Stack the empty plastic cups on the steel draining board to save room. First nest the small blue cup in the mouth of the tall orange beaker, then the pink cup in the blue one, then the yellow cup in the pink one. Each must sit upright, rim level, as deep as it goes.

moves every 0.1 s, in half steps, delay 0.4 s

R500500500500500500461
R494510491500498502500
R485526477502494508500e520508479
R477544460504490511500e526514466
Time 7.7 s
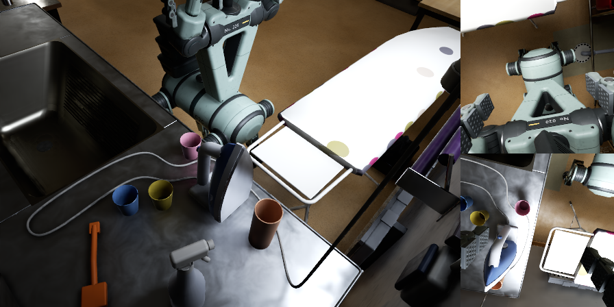C549 R488580415500600500570500571116e492560490 L553599494500600500430500429116e582564569

R471556447505486515500e529518455
R463562440506484517500e530520449
R463566438506484519500e520520449
R463566438506484519500e510520451
R462568436506484519500e507522447
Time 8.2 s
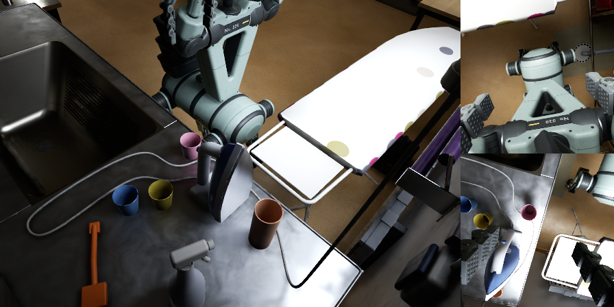C549 R484587409494600502566503575090e495561486 L553599494500600500430500429116e582564569

R462568436506484519500e507526445
R463566438508484519500e505528444
R463566438508484519500e502532442
R462566436508486519500e502536440
R464566436508486517500
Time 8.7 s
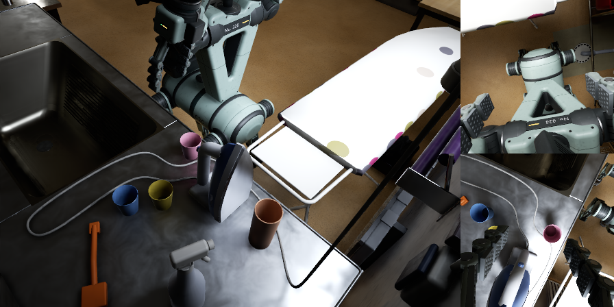C549 R473606391476597506552508585077e500567471 L553599494500600500430500429116e582564569

R464566436510484516500
R463568438510484518500
R462568436510486518500
R465564438510486516500e487558437
R465562442509486514500e484558442
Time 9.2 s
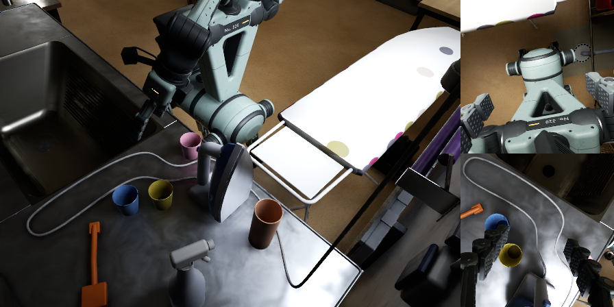C549 R463624374459591510538507592077e500577453 L553599494500600500430500429116e582564569

R469552451509488512500e483556448
R477540460508492511500
R486524474504494507500
R494510491
R500500500
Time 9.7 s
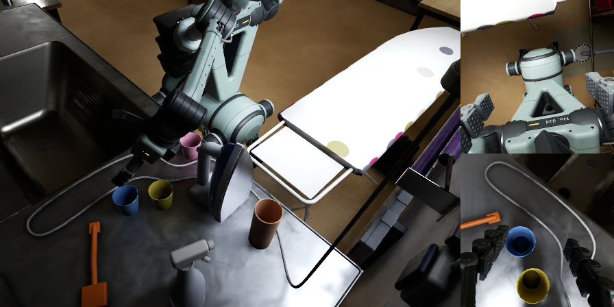C549 R453642357444582513525502597077e498593435 L553599494500600500430500429116e582564569

hold
hold
hold
R502522500
R502544500
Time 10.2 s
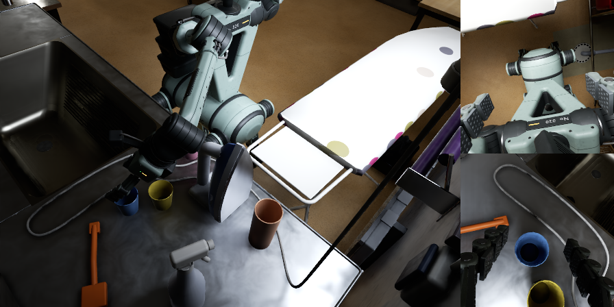C549 R450646353440579513522500598077e496601429 L553599494500600500430500429116e582564569

R502550498
R502542498
R502534500
R500528502
R500516500
hold
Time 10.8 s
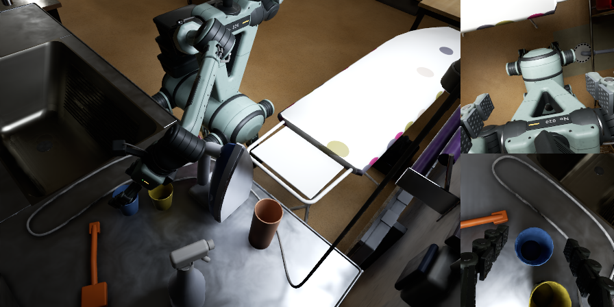C549 R451654353440579513522500598077e498603429 L553599493500600500430500429116e582564569

hold
hold
R500500500500500500478
hold
hold
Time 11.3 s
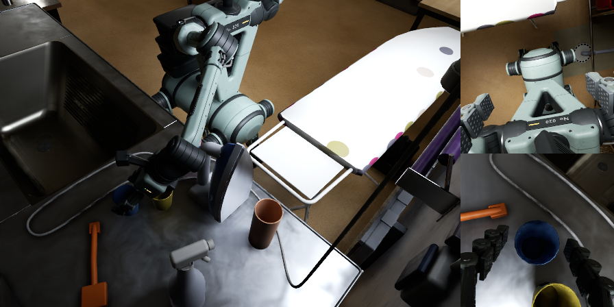C549 R451660353440579513522500598077e500605429 L553599494500600500430500429116e582564569

hold
hold
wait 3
R500486500e490490502
R502462500500498500496
R509444496500488500500
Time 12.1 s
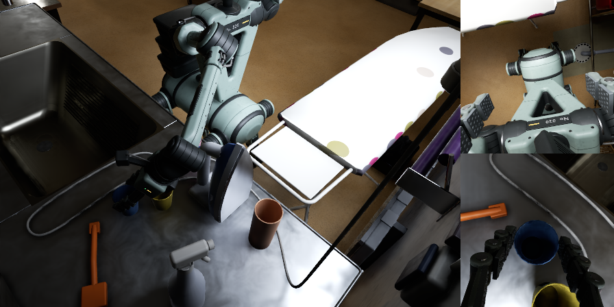C549 R451660353440579513521500598058e500605429 L553599494500600500430500429116e582564569

R522434489500476500500
R530434488500468500500
R536438486500464500500
R538440486500464500500
R542440487500466500500e507462533
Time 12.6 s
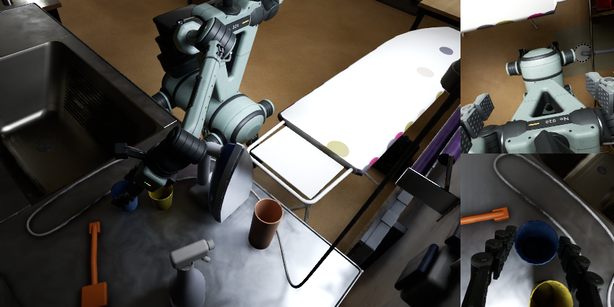C549 R452653352439579511518500598057e499601430 L553599494500600500430500429116e582564569

R547440488500464500500
R551440487500464500500
R552444487500464500500
R556448484500464500500e515486525
R558452482500464500500
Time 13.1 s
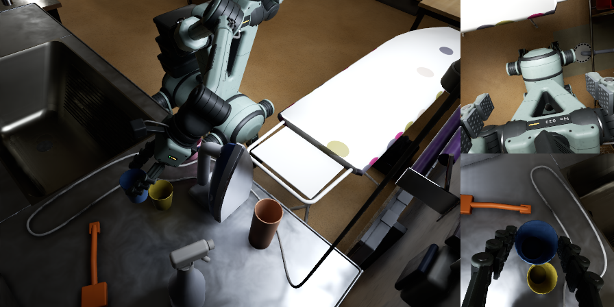C549 R462635349439579491485500599057e502591439 L553599494500600500430500429116e582564569

R559458480500464500500
R559466478500464500500e510496508
R560474473500464500500e511502504
R563480469500464498500e508506498
R565486468500464498500e507510493
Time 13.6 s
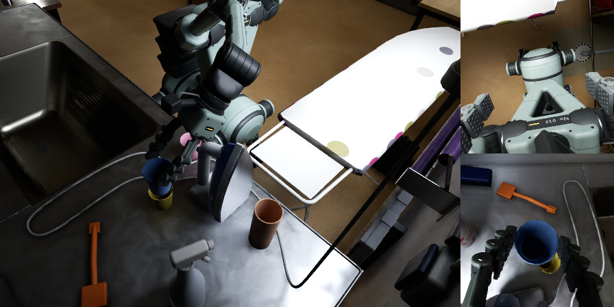C549 R477620345446579471452500588057e505585446 L553599494500600500430500429116e582564569

R564488466498464500500
R566492466498464500500
R573498467500466498500e502522479
R577502468500466498500e508532472
R572506473500472500500
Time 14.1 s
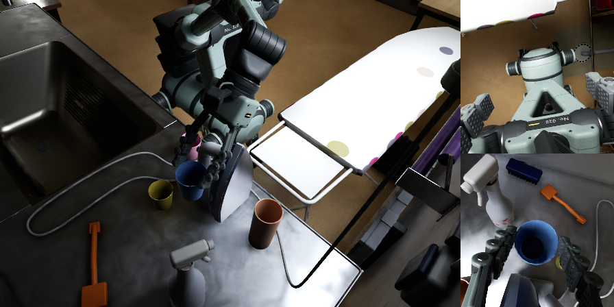C549 R494613337459579454425500566057e508586447 L553599494500600500430500429116e582564569

R562508483500480500500
R541506491500488498500
R518502498
hold
R500500500
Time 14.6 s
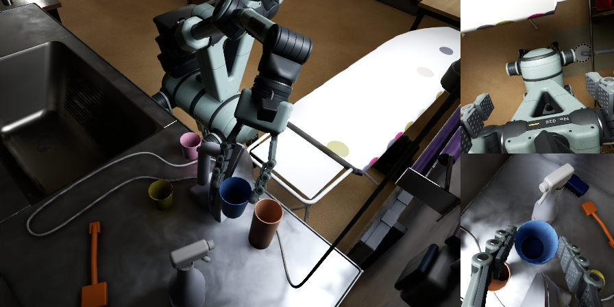C549 R514613329475579444408499540057e508594440 L553599494500600500430500429116e582564569

hold
R511504502
R532510508500502502500
R551520520498510502500
R554530536498522500500
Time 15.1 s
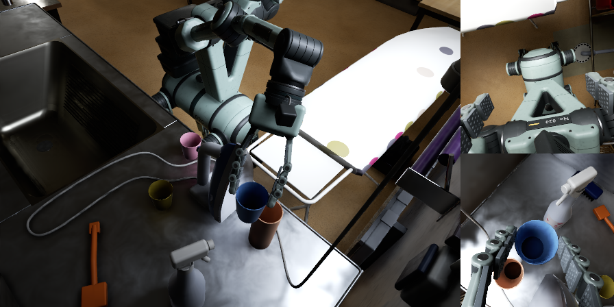C549 R519613328479579443406500535057e508596439 L553599494500600500430500429116e582564569

R545538540500524500500
R526546529502518500500
R511550514502510500500
R503548505500504500500
R500540502
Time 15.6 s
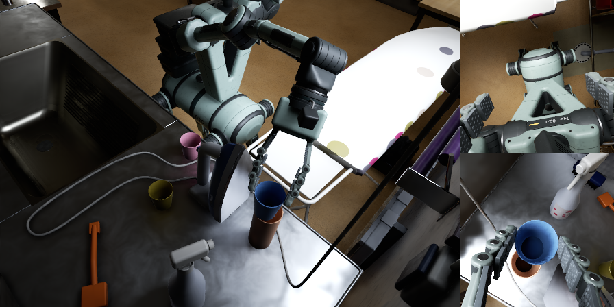C549 R530619333472578444411500545057e515599441 L553599494500600500430500429116e582564569

R500532500
R500528500
R500526500
R500520502
R500516500
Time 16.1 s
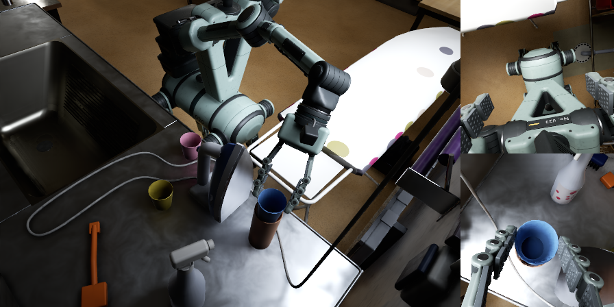C549 R532631336468579447414500551057e524600447 L553599494500600500430500429116e582564569

R500512500
hold
hold
hold
R500502498500500500500
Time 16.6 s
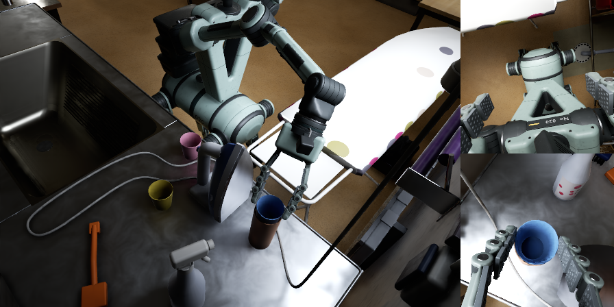C549 R532636336469579447414500551057e527601449 L553599494500600500430500429116e582564569

hold
hold
hold
R500500500
hold
hold
hold
R500500500500500500520
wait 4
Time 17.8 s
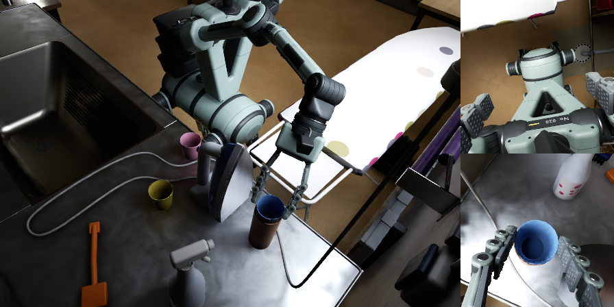C549 R532637336469578447414500551057e527601450 L553599494500600500430500429116e582564569

hold
hold
Re510514498
R500500500502500500500e516526497
Re520530496
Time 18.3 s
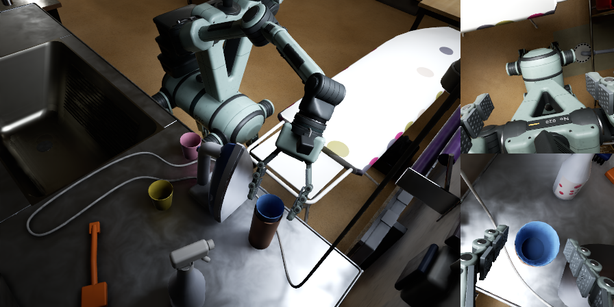C549 R532637336469578447414500551077e527601450 L553599494500600500430500429116e582564569

Re518530498
Re518532498
Re515534495
Re513534493
Re511534492
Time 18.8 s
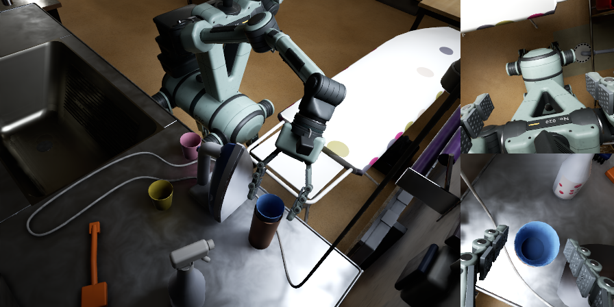C549 R532637336469579447414500551077e530605449 L553599493500600500430500429116e582564569

Re508534490
Re504534489
Re501534487
Re501534485
Re499534484
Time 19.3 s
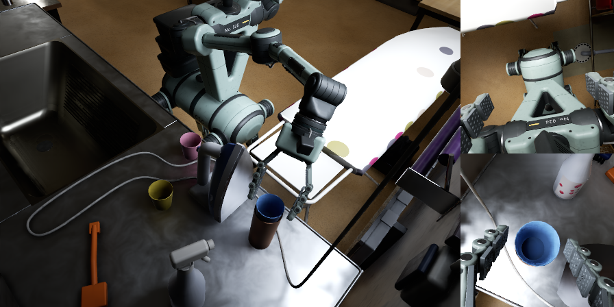C549 R533637336469579447414500551077e534614448 L553599494500600500430500429116e582564569

Re495534485
Re492532483
R497490496498500500500e490516482
R494466491496498501500e482490481
R488442482495496503500e470464484
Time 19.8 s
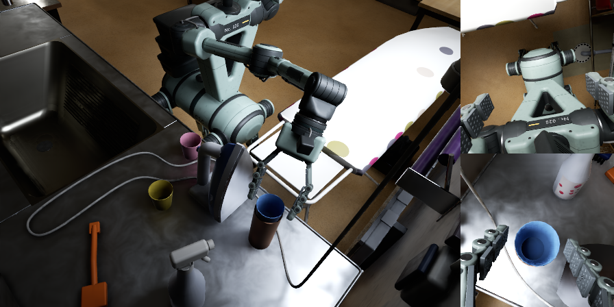C549 R532637336469579447414500551077e534624444 L553599494500600500430500429116e582564569

R479422470487492507500e468454482
R466414464483490508500
R449414472483496508500
R431424492487504507500
R417450521493516504500
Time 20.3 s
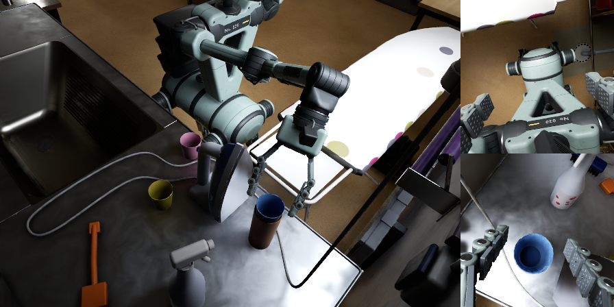C549 R531627333468576444413500549077e530624440 L553599494500600500430500429116e582564569

R413476545498526500500
R415496563504532499500
R419506574505534497500
R425516581505536497500
R432520586505536497500
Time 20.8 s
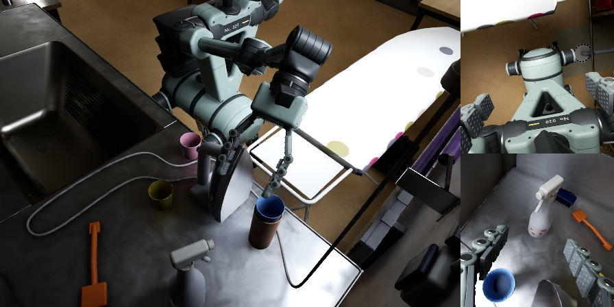C549 R513609332461568438415500553077e525617438 L553599494500600500430500429116e582564569

R437526589505536497500
R443530591505534497500
R452536594504534497500
R461544596504534499500
R472552594504534499500
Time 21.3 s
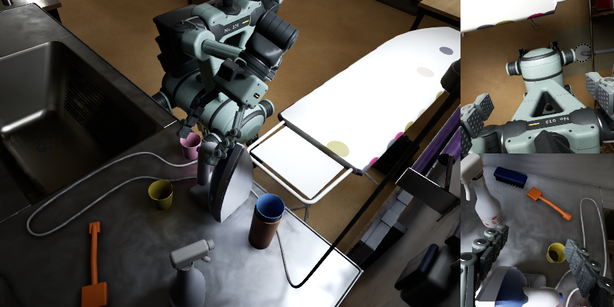C549 R492612353447571454435501576077e533625442 L553599494500600500430500429116e582564569

R484560591502534500500e523568522
R496568589502534502500
R506576580502532502500
R517580572502530502500
R523574561503526504500e508574531
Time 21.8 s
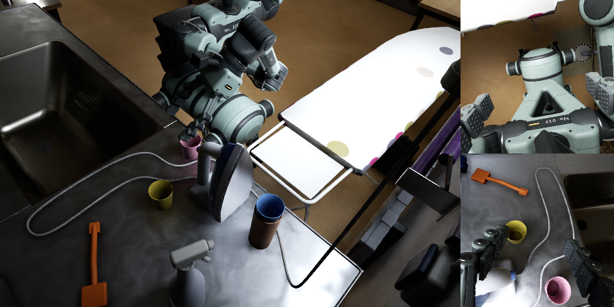C549 R481623379438573473461501592077e541638449 L553599494500600500430500429116e582564569

R523562544503520504500e500564520
R516544527500514502500
R509520512
hold
R500500500502502498500
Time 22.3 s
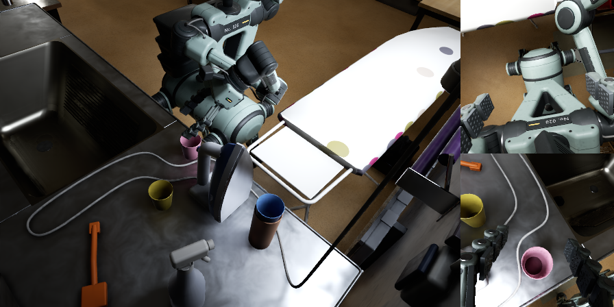C549 R484642398431572490486500599077e546659458 L553599494500600500430500429116e582564569

hold
R500502500
hold
hold
hold
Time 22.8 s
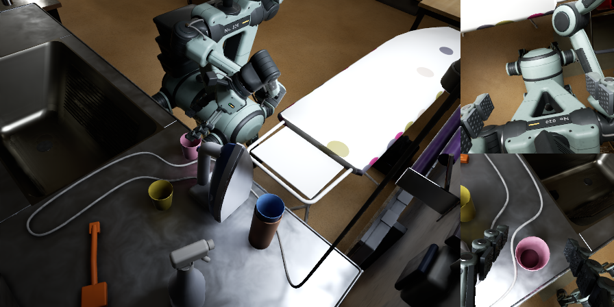C549 R485646400431572493491500600077e546664460 L553599494500600500430500429116e582564569

hold
R500524502
R500546502
R500550500500500502500
R502544500
R502536502
R500528500
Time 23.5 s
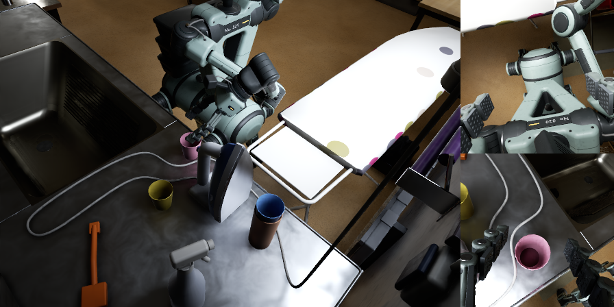C549 R486650401431572493491500600077e546665461 L553599494500600500430500429116e582564569

R500516500
hold
hold
hold
hold
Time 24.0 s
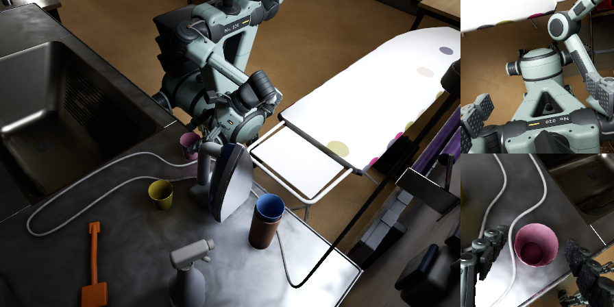C549 R486660400430571493491500600077e545673465 L553599494500600500430500429116e582564569

hold
R498498500
hold
hold
hold
R500500498500500500478
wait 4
